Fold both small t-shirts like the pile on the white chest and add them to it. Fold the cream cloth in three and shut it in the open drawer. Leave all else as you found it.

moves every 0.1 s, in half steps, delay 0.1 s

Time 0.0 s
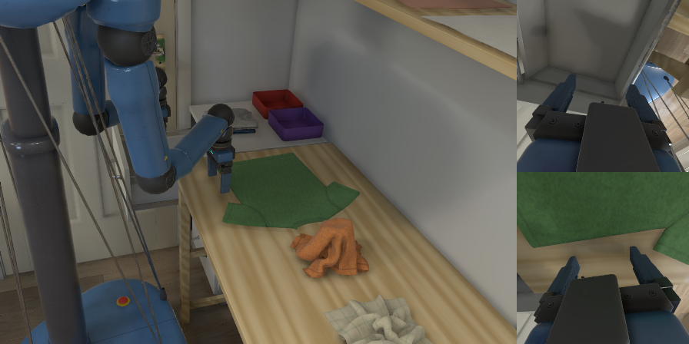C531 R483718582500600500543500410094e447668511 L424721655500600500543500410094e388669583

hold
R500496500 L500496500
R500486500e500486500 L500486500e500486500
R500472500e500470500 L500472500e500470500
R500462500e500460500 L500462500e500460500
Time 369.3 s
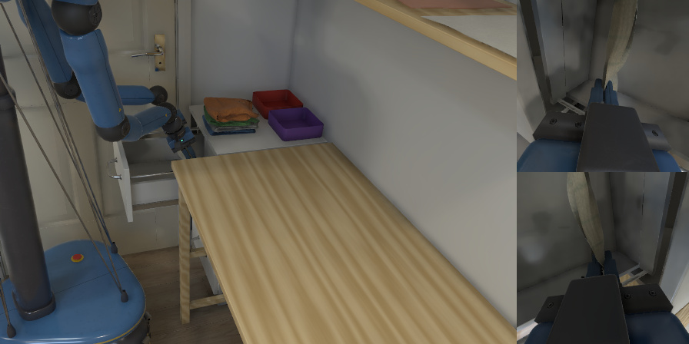C531 R456747662541590515584456531009e404672581 L443747698541590514415543469006e350673654

hold
R498500499 L500498500
hold
hold
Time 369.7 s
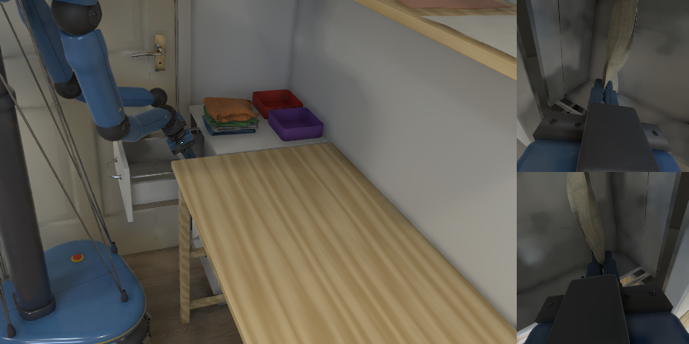C531 R456748662541590515584456531009e404672582 L443748698541590515416544469006e350673654

hold
R498504499 L498504499
R496510499 L494510498
R493514497 L491514496
R489518496 L489518496
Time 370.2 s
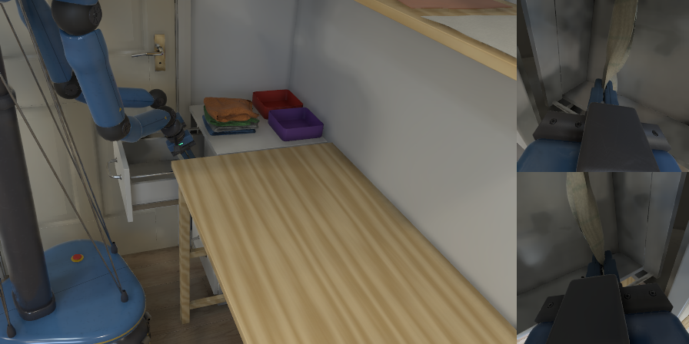C531 R455750662541590515584456531009e404672582 L442750697541590515416544469006e350673654

R486520492 L485520494
R483518494 L483520494
R479518492 L479518492501500498500
R478516491501500498500 L478516491
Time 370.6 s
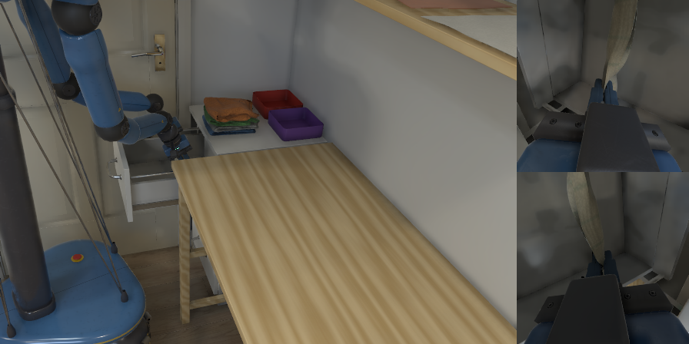C531 R452754660541590515584456531009e403672581 L439754696542590515416544469006e348674653

R478514491 L479514492
R478514491 L478514491
R478514491 L478512491
R478514491 L478512491
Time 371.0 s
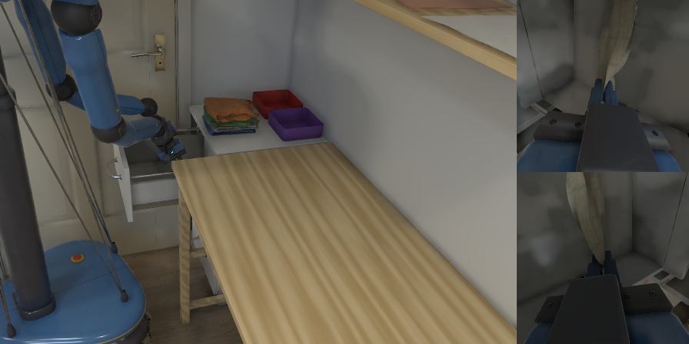C531 R447758659542589515584455531009e402672580 L434758694542590515416545470006e344674651

R478512491 L476514491
R478512491 L478512491501498498500
R478512491 L478510491
R476510491 L476512491
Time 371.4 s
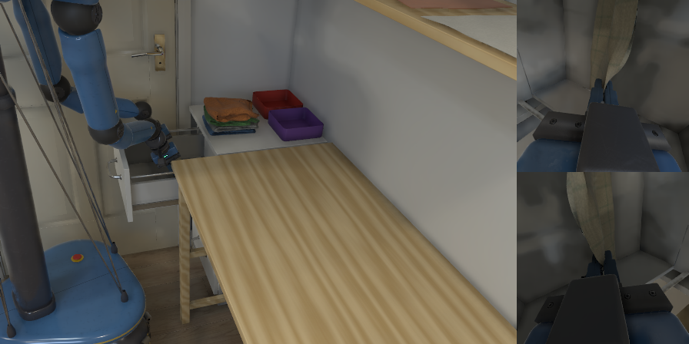C531 R442761657542589515584455531009e400673578 L429761692543589515416545469006e340675649

R478508491501500498500 L477510493
R481508493 L481508495
R485506494 L485504494
R489502496 L489502494
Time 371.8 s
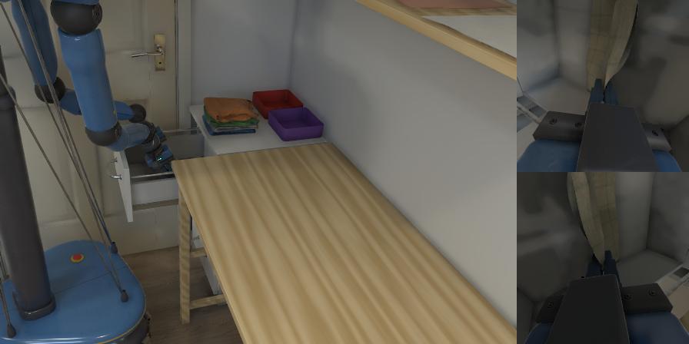C531 R437763655543589515584454530009e399673576 L424763691543589515416545469006e336675647

R494500498 L494502498
R498500499
L500500500
hold
R500500500500500500514 L500500500500500500518
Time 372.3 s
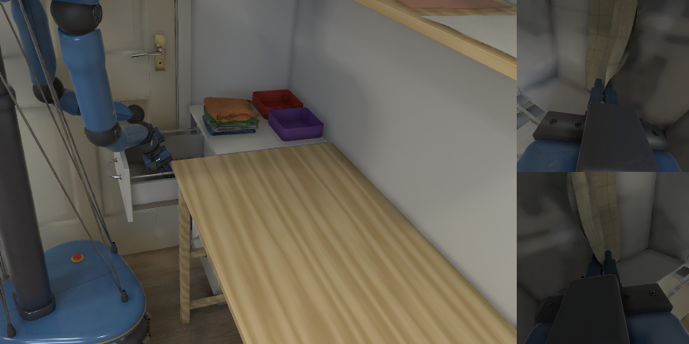C531 R436763655543589515584454531009e398674576 L423763690543589515416545469006e335675647

R500500500499500502500 L500500500499500502500
R500500500498500506500 L500500500499500504500
R500502500497500507500 L499502497497500507500
R498504499496500509500 L498502499496500511500
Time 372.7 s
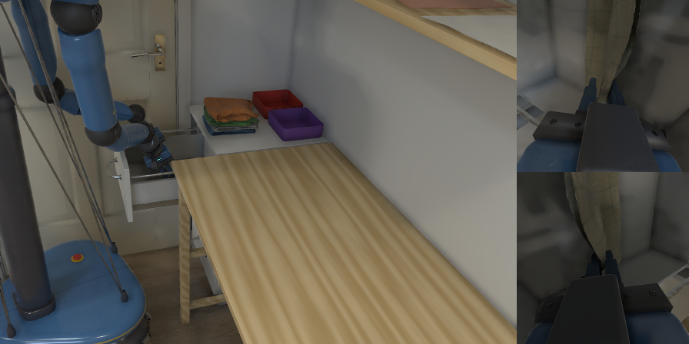C531 R436763655540590515585457531020e399673576 L423763690541590515415543469024e335675647

R498504499495500513500 L498504499495500513500
R498504499495500513500 L498506499495500513500
R493506497495500513500 L493506497495500513500
R487506495495500513500 L489504496495500513500
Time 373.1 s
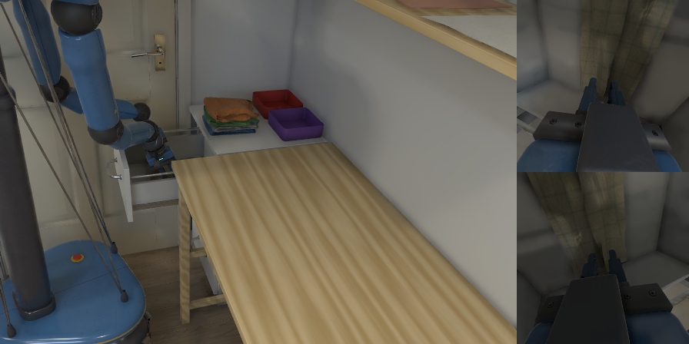C531 R435764654532594511588466532023e400673578 L422764690532594511412534467024e339675649

R485506494495500513500 L485506494495500513500
R483506494495500513500 L481506493495500513500
R479506492495500513500 L479506492495500513500
R478504491495500513500 L479506492495502513500
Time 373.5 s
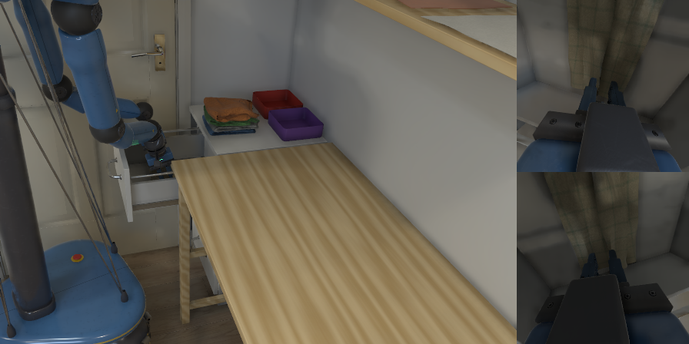C531 R432766653522597508591477534023e401673579 L419766689522597508409523466024e341675650

R478504491494500515500 L478504491495502513500
R478504491494500515500 L478502491495500513500
R476504491495500513500 L476504491494500515500
R474504490495500513500 L474504490496500516500
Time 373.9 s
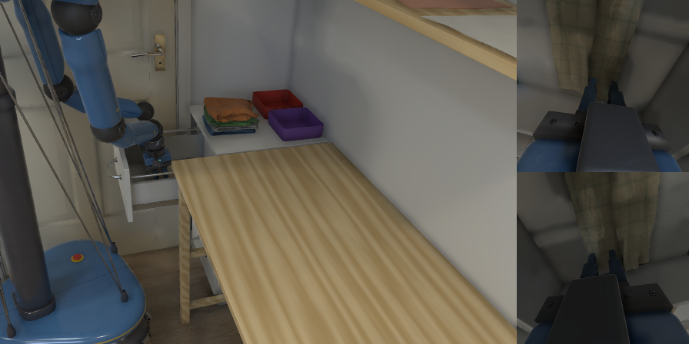C531 R426767651511599504593488534023e401672580 L413767687512599504407512466024e342675651

R470502489495500513500 L472502489497500514500
R468500488496500511500 L468500488496500511500
R471494487496500509500 L470492489497500507500
R474484490 L474484490498500506500
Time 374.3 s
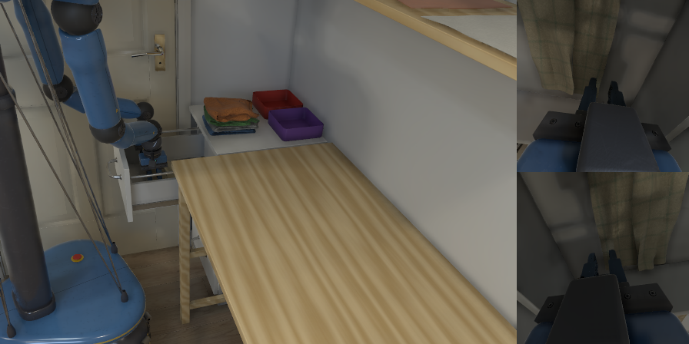C531 R420767649502600500594498534023e401673580 L407767684502600501406502466024e342675650

R483474494 L481476493
R493468497 L493468497501500498500
R498466499501500498500 L498466499501500496500
R500464500501500496500 L500466500501500496500
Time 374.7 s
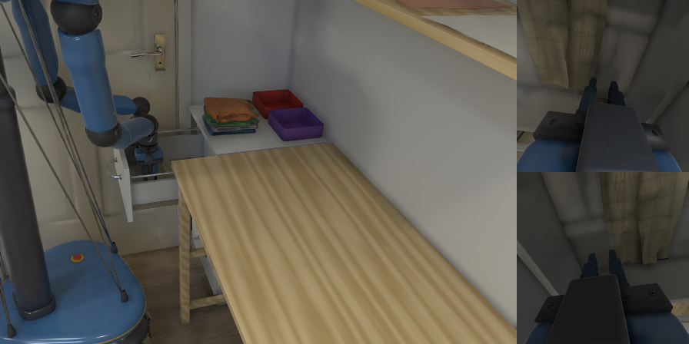C531 R417761648501600500594499534023e399674575 L404761683502600501406502466024e337675648

R500464500502500494500 L500464500501500496500
R502464501502500494500 L500464500501500496500
R502466501501500496500 L504464501502500494500
R504466501502500494500 L504466501502500494500
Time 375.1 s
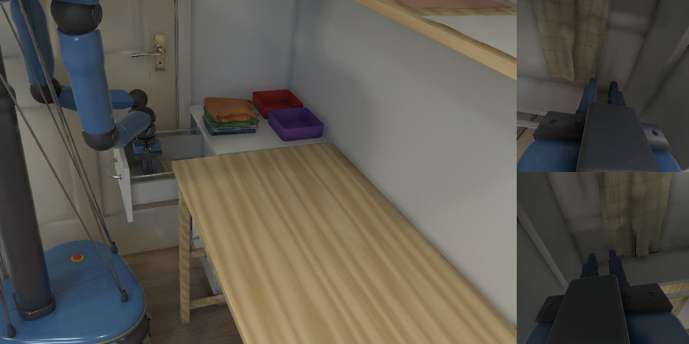C531 R417753648505600502594495534023e398674571 L404753683505600502406505466024e333675646

R506468502502500494500 L504468501501500496500
R504470501501500496500 L506470502501500496500
R504476501501500496500 L504476501501500496500
R504484501 L502484501501500496500
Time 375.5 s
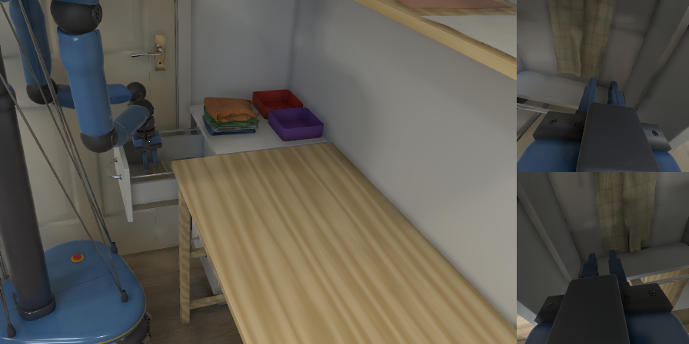C531 R418746648509600503593491534023e397675569 L405746684508600503406509466024e331675644

R502490501 L502492501
hold
hold
hold
R504500501500508500500 L504498501498492499500
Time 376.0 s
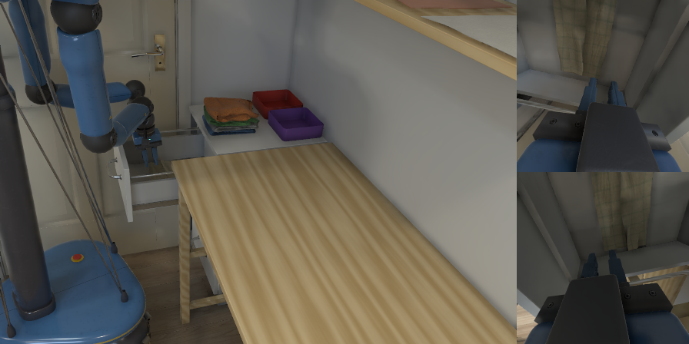C531 R418744648509599504593490534023e397675568 L405745684510599504407510466024e330675644

R509500504499518502503 L507498505497482501500
R514500503501526503500 L511500506497474503500
R518500505500530504500 L514500508497470503503
R519498505500532504500 L516498508499468504500
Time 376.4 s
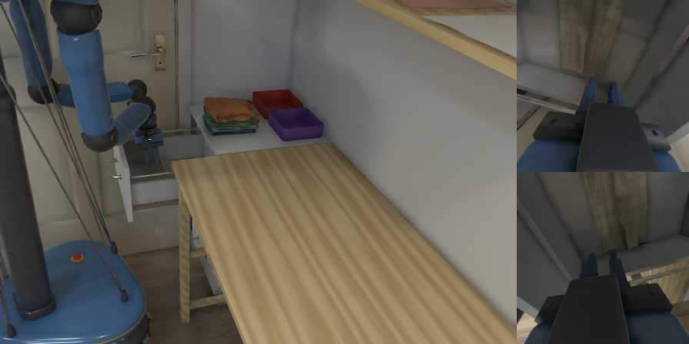C531 R420745649509600503597491523026e398675570 L407744685508600503411509455024e332675645

R518498505500534504500 L516498508499466504500
R518498505500534504500 L516498508497466503500
R517498506500532504500 L514500508497466503500
R518500505499532504503 L516498508497466503500
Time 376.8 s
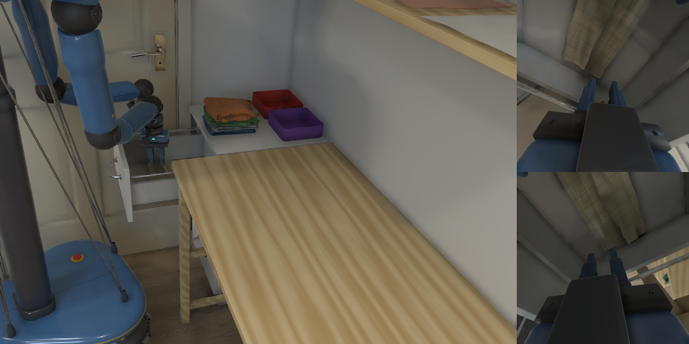C531 R424744650505600501600495497026e399674573 L410744687505600503426506433027e337675648

R519500505499534504500 L516498508497468503500
R519498507500534504500 L516498508497468503500
R518498505500534504504 L515500506497466503503
R516498504501532503500 L515498506497466503500
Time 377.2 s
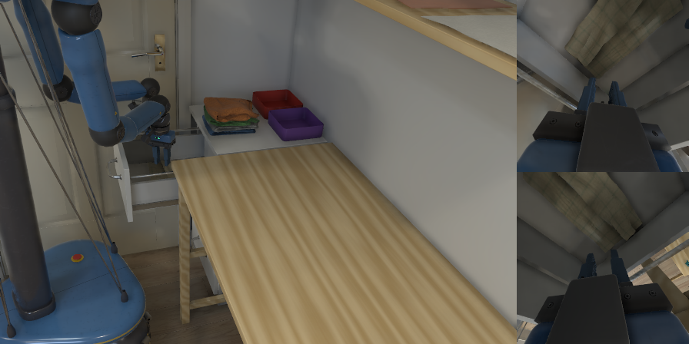C531 R428744651502600500596498471029e402673576 L414744688502600501445502416027e343675651

R516500504501532503500 L515498506497468501504
R515500506499534502500 L514500508499468502500
R515500506500534500500 L512500507500466500500
R515500506500532500500 L511500504500466500500
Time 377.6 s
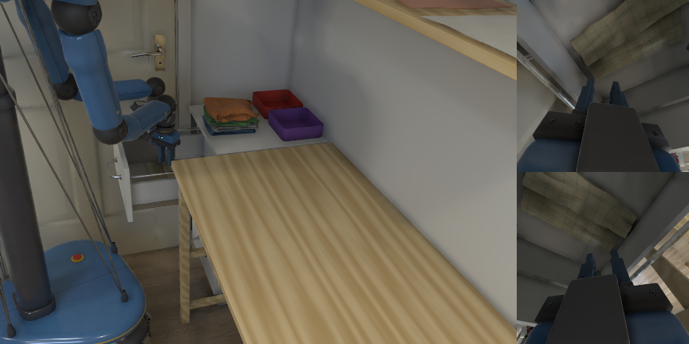C531 R432744652500600500585500447030e403673579 L417744690500600500469500405031e347674653

R513500505500532500503 L511500504500468500500
R513500505500534500500 L511500504500468500500
R515500506500534500504 L511500504500466500503
R515500506500534500500 L513500505500466500500
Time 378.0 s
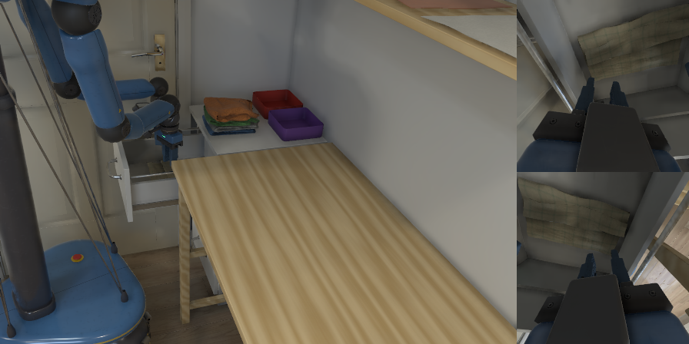C531 R435744653500600500569500427030e405672581 L420744691500600500494500400031e350673654

R513500505500534500500 L513500505500468500504
R513500505500534500500 L511500504500468500500
R513500505500532500500 L511500504500468500500
R511500504501524498500 L509500504500474500500
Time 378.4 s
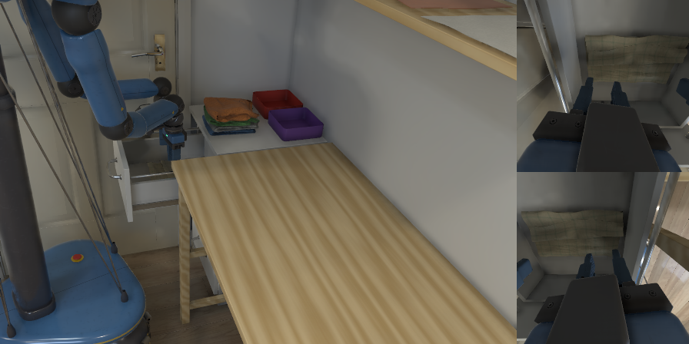C531 R438745654500600500547500412034e406671583 L423744692500600500520500402035e353673656

R507498503501516498500 L506500502500482500500
R502498501500508500500
R500500500
hold
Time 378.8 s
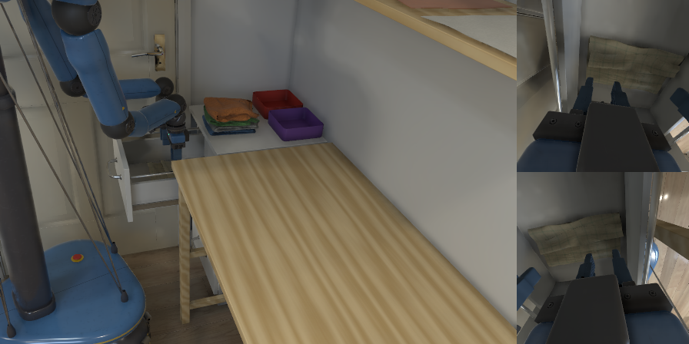C531 R440744655500600500534500406034e407671584 L424745693500600500534500406035e354672657

R500500500500500500500
L500500500
R500508500e500510500 L500508500e500510500
R500524500e500526500 L500522500e500526500
R501538498e500538500 L500538500e500538500
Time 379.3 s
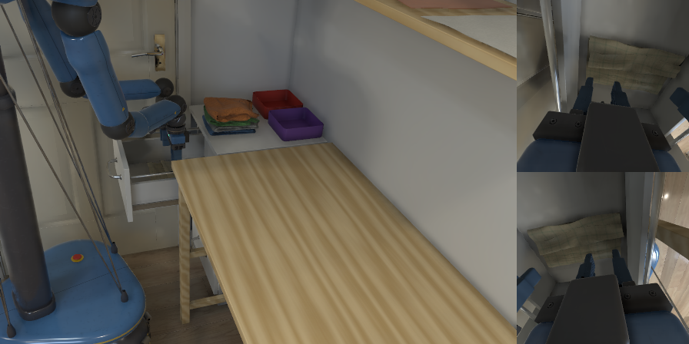C531 R440746655500600500534500406034e407672584 L424746693500600500534500406035e354673657

R500548500e500540500 L500548500e500540500
R500550500e499540502 L500548500e500540500
R500542500e500540500 L502542501e500540500
R500538500e500540500 L500540500e500540500
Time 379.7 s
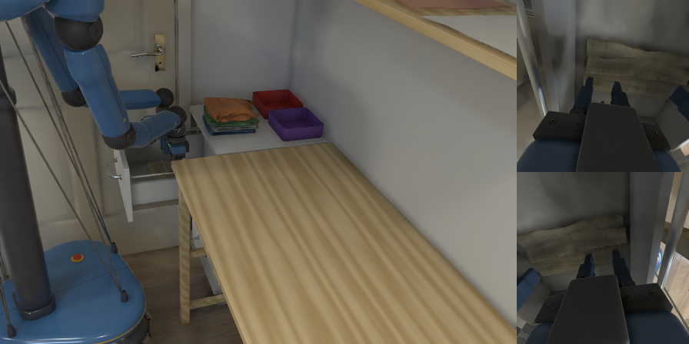C531 R440757655500600500534500406034e407680584 L424757693500600500534500406035e354681657

R500538500e500540500 L500538500e498540499
R500536500e500540500 L500536500e498542499
R500526500e499540497 L500526500e496540499
hold
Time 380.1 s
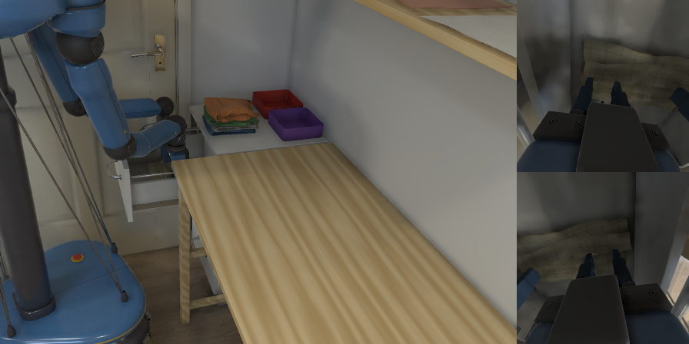C531 R440765655500600500534500406034e407689584 L424765693500600500534500406035e354691657

hold
hold
hold
hold
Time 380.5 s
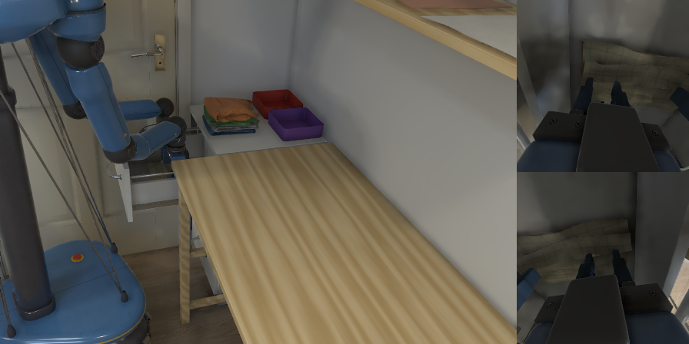C531 R440766655500600500534500406034e407692584 L424766693500600500534500406035e354693657

R502506501 L502506501
R504512501 L504512501500498500500
R506516502 L506516500
R506520502 L508520501
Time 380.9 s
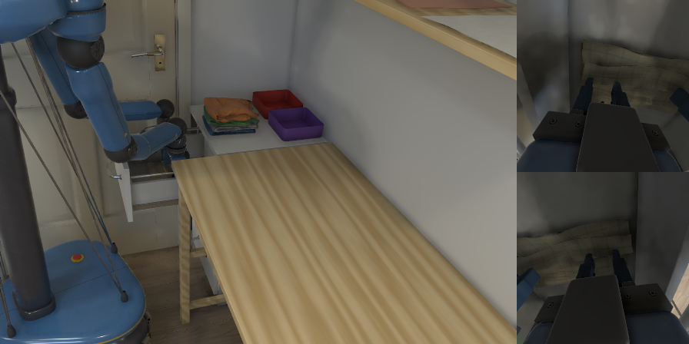C531 R441768655500600500534500406034e408692584 L425767693500600500535500406035e355693657

R506522502 L507524503
R507520503 L506522502
R504516501 L504516501
R500514500 L502512501
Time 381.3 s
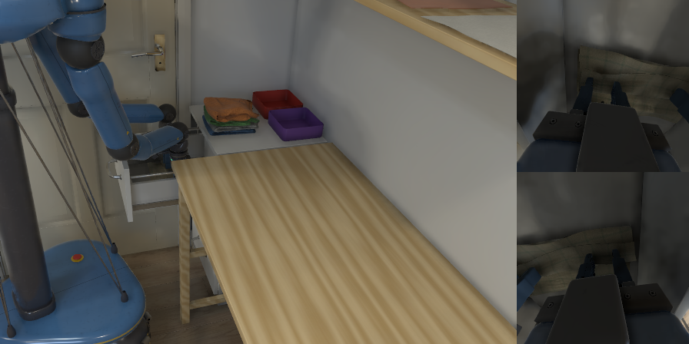C531 R442772656500600500534500406034e409691586 L426772693500600500535500406035e357692658

R500510500 L502510501
R500510500 L500512500
R500512500 L498512499
R499510502500500500496 L498510499501500498494
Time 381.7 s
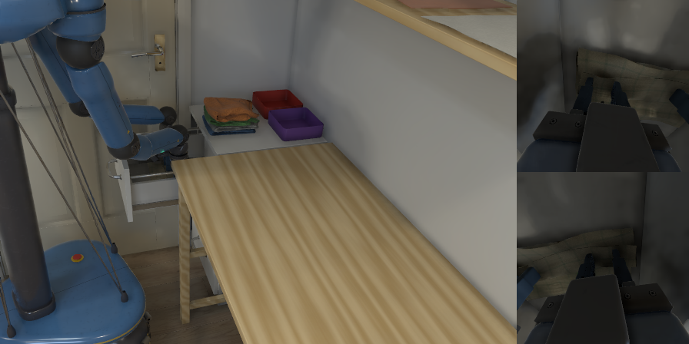C531 R442775656500600500534500406034e409690587 L426775693500600500535500406035e359692659

R499506502 L501506498
R499504504500500500490 L501504496500500500490
R498504506 L502504494
R497504503500500500496 L500504494499500502490
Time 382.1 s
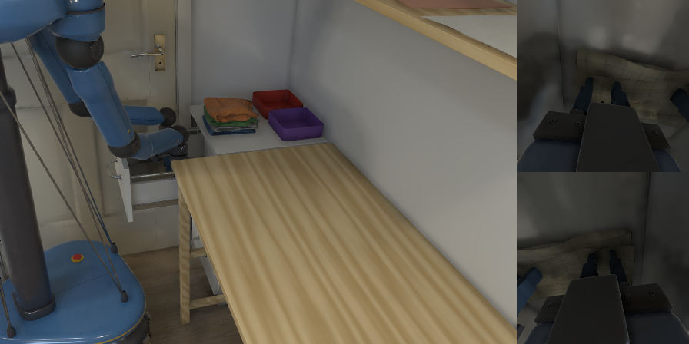C531 R442776657500600500534500406025e410690589 L427776693500600501535500406035e359692659

R497504503 L500504494
R497504503499500502494 L500504494498500499500
R497504503 L500504494
R499504504500500500496 L500504494498500499490
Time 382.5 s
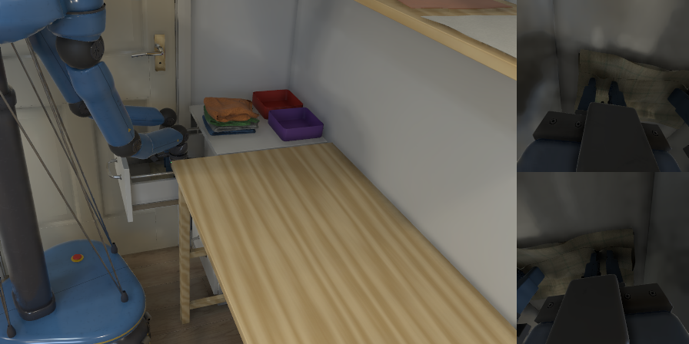C531 R442776658500600500534500406016e410690590 L427776692500600501535500406026e359692658

R498504506 L501504492500500500490
R498504506500500500494 L501504492499500502490
R497504507500500500494 L501504492
R497504507499500502495 L503504493498500499490
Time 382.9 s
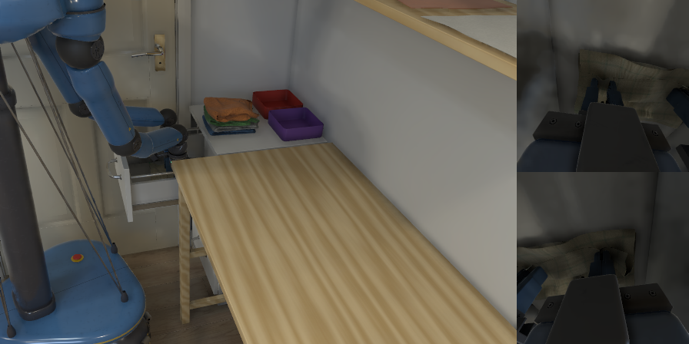C531 R441776659501600500534500406003e410689590 L427776691500600501535501406016e359692658

L502504494498500499492
hold
R498504499 L498504499500500500495
hold
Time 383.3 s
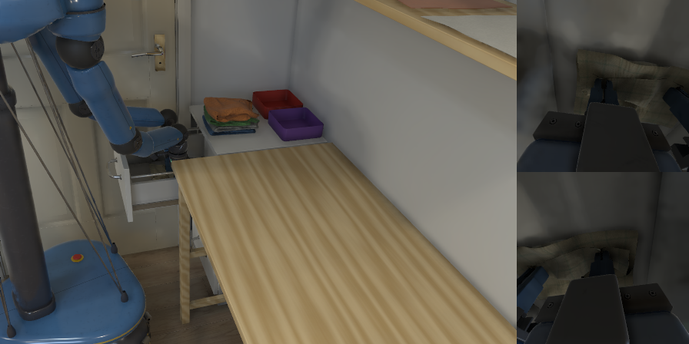C531 R441776660500600500534500406002e410689592 L428776690500600500535500406002e359692658

hold
R498502499500500500500 L498500499
R498498499 L500496500
R500494500 L500494500
R500490500 L500490500
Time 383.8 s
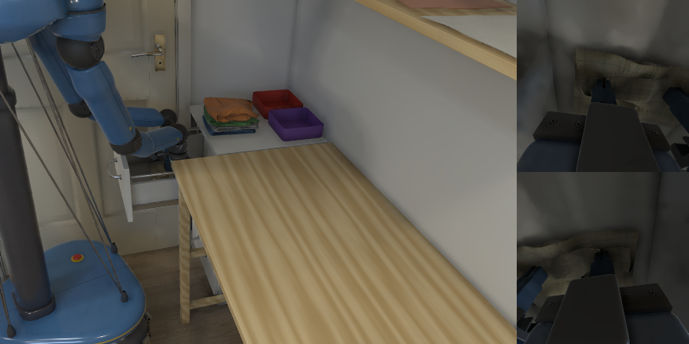C531 R441775660500600500534500406002e410689591 L428775690501600500534500406002e358692657

R501488498 L500486500
R500486500 L500486500
R500490500 L500490500
R500494500 L502494501
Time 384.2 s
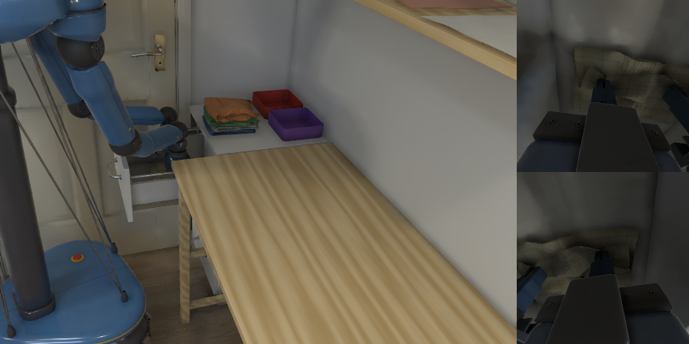C531 R441773660500600500534500406002e410689590 L428773690500600500534500406002e358692657

hold
L500498500
hold
R500498500
hold
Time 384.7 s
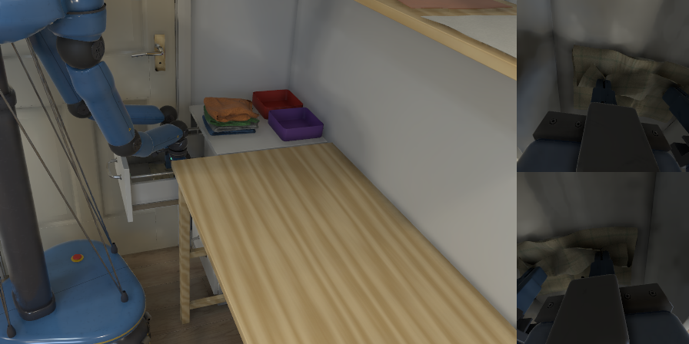C531 R441772660500600500534500406002e410689590 L428772690500600500534500406002e358692657

R501496498 L500498500
R501494498 L499494502
R503490499 L499490502
R503486497 L499486502
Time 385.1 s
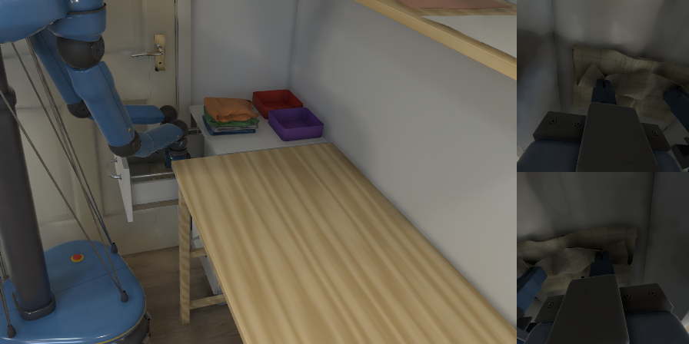C531 R441771659500600500534500406002e410690590 L428771690500600500534500406002e357692657

R502486494 L501486503
R502488494 L501486503
R501488496 L501486503
R501486496 L499488502
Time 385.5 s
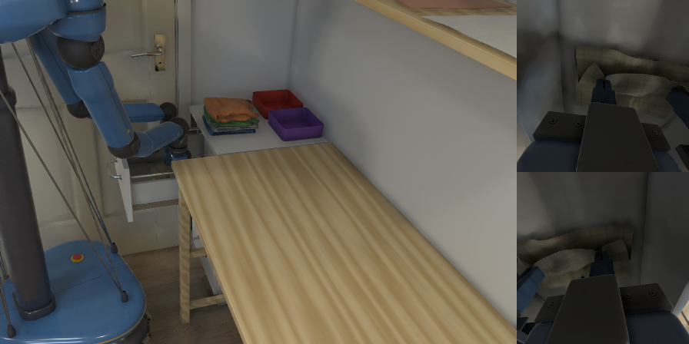C531 R442768659500600500534500406002e409690588 L428768691501600500534500406002e357692657

R503488497 L499490502
R503492499 L499492502
hold
hold
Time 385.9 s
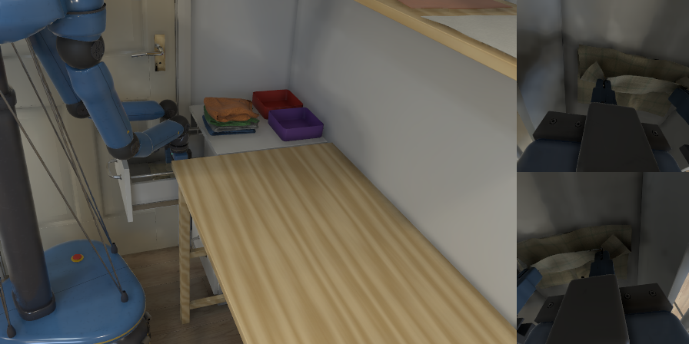C531 R442766658500600500534500406002e409691587 L428766691500600500534500406002e357692657

hold
R494502498499500502500 L496500499499500504500
R489502496498500506500 L491502496498500506500
R483504494497500507500 L486504492497500507500
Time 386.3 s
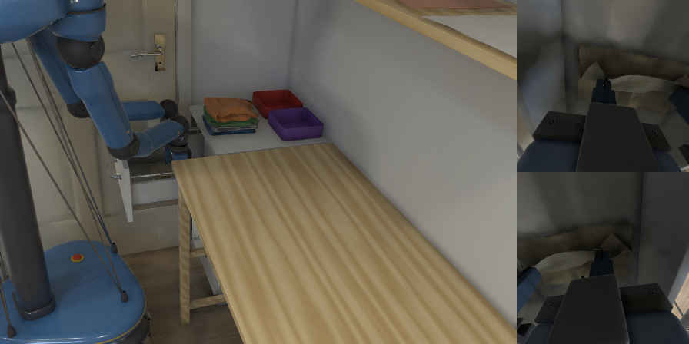C531 R441766658499600499534500406002e409691587 L427766691499600500534500406002e357692657

R479504494496500509500 L482504491496500509500
R477504493496500511500 L481504493496500511500
R479504494496500511500 L483506494496500511500
R479508494496500511500 L483506494496500511500
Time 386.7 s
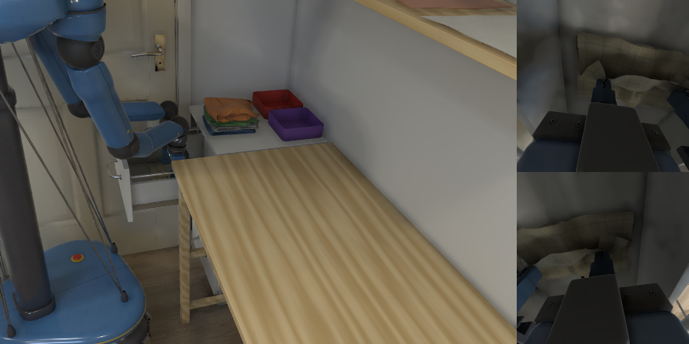C531 R437767657491600497534500406002e409690588 L423767689491600497534500406002e358692657

R479508492496500509500 L484508492496500509500
R481508493497500507500 L484510492497500507500
R481512493498500506500 L486510492498500506500
R482512495498500506500 L486512492498500506500
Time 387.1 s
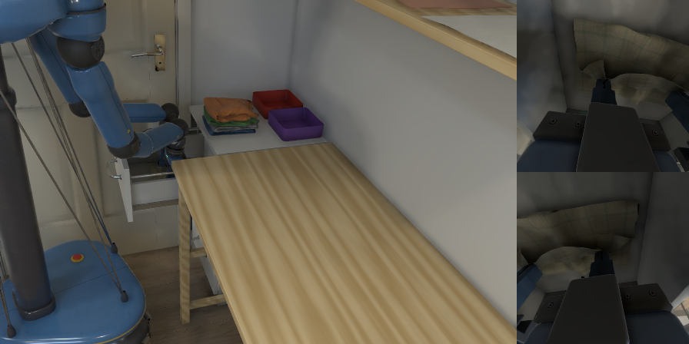C531 R432769655484599494534500406002e409690588 L420769688485599495534500406002e359692658

R482512495498500506500 L487512495498500506500
R486510497499500504500 L491510496499498504500
R491506496499500504500 L493506497499498504500
R494502498 L497502497499500502500
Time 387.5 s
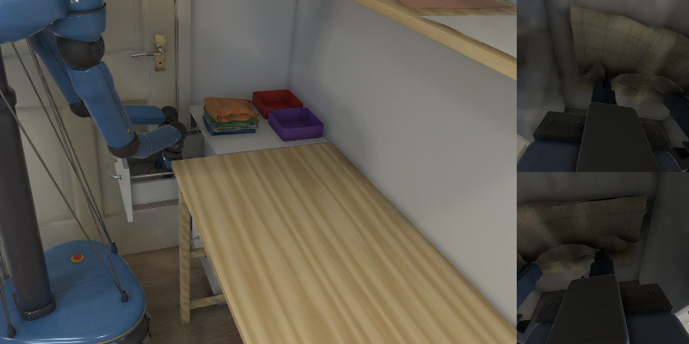C531 R429772654481598493534500406002e409690589 L417772687481598493535500406002e359692658

hold
L500500500
hold
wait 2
R500502500501500496500 L500500500501500496500
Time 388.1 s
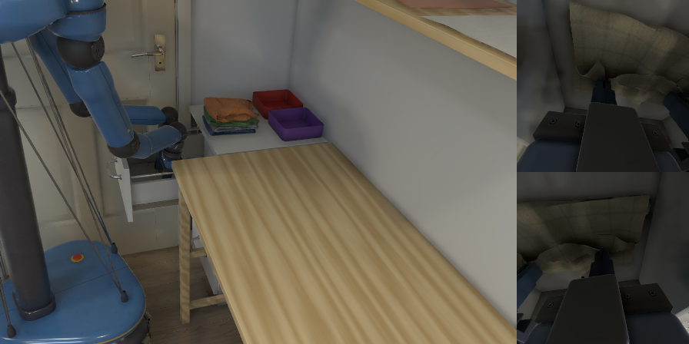C531 R429772654480598493534500406002e409690589 L417772686481598493535500406002e359692658

R502504501503500493500 L500502500503500493500
R502506501504500489500 L500506500504500489500
R502506501506500485500 L502508501505500487500
R500508500504500484500 L502508501506500485500
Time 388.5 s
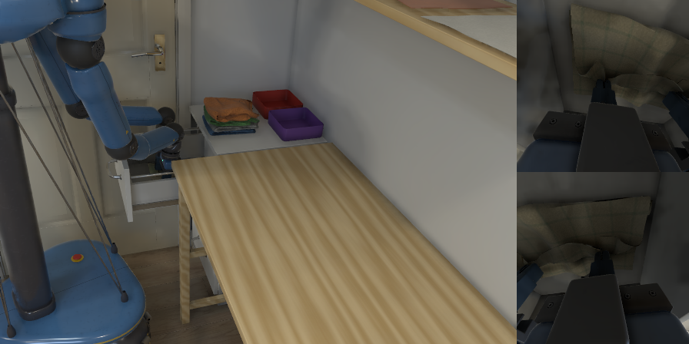C531 R429773654487599496534500406002e408691587 L417773686487599496535500406002e356693657

R500508500505500487500 L500508500506500485500
R502510501505500487500 L500510500503500486500
R501510498504500489500 L502508501502500488500
R499510497 L500508500503500493500
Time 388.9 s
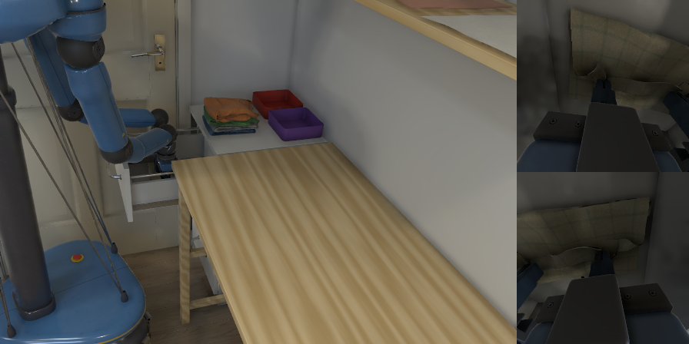C531 R429775655497600499534500406002e405692584 L418775687498600499535500406002e350694654

R501510498501500496500 L500506500
R501508496 L499504502
R500508494 L499502504
R501508492 L498502506
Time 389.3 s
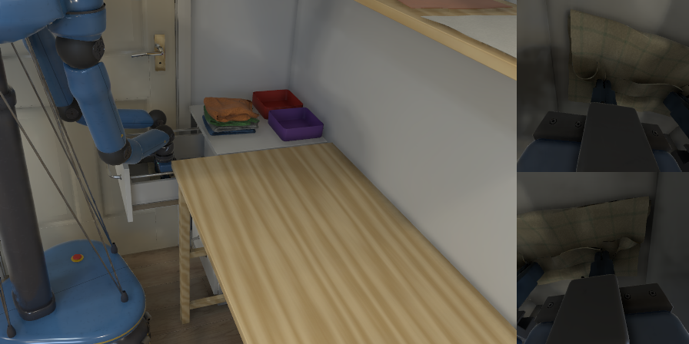C531 R429775655500600501534501406002e404693582 L418776687500600500534500406002e349695653

R502508490 L498502506
R502508490 L496502505
R502508490 L496502505
R502508490
